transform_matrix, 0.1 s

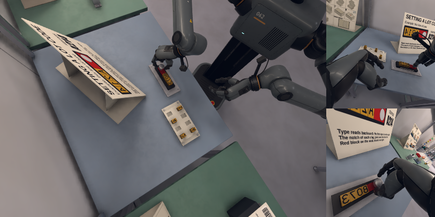R 509 -306 62, 1 -1 -100, 25 -97 1, 19, tips 16 22 123, 26 71 125, 6 44 74, -13 40 66. L 468 -44 121, -11 -73 -68, -99 1 15, 17, tips 16 -23 123, 26 -70 125, 6 -44 75, -13 -40 66. Base. Camera 879 -118 715, -29 -8 -95, -58 80 11
right matrix: 0.968 0.252 0.007 0.509 0.252 -0.968 -0.007 -0.306 0.005 0.008 -1.000 0.062; gripper: 0.019; thumb: 0.016 0.022 0.123; index: 0.026 0.071 0.125; middle: 0.006 0.044 0.074; ring: -0.013 0.040 0.066
left matrix: 0.099 -0.989 -0.109 0.468 -0.689 0.011 -0.725 -0.044 0.718 0.147 -0.680 0.121; gripper: 0.017; thumb: 0.016 -0.023 0.123; index: 0.026 -0.070 0.125; middle: 0.006 -0.044 0.075; ring: -0.013 -0.040 0.066
base: 0.000 0.000 0.000

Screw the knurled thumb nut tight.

right matrix: 0.736 0.677 0.008 0.509 0.677 -0.736 -0.011 -0.307 -0.002 0.014 -1.000 0.062; gripper: 0.012; thumb: 0.017 0.027 0.123; index: 0.026 0.067 0.125
left matrix: 0.098 -0.989 -0.108 0.467 -0.689 0.010 -0.725 -0.044 0.718 0.146 -0.681 0.121; index: 0.025 -0.070 0.125; middle: 0.006 -0.044 0.074
